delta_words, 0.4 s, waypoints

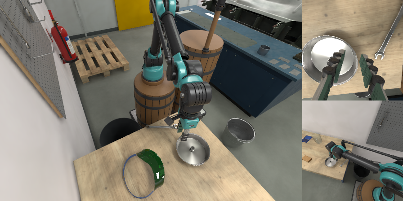R 145 574 309, 0 100 0, -14 0 99, 34. Camera 659, 1 75 66, 100 -2 0

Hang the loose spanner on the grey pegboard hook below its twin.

R left 83 down 14 away 73 cw 6
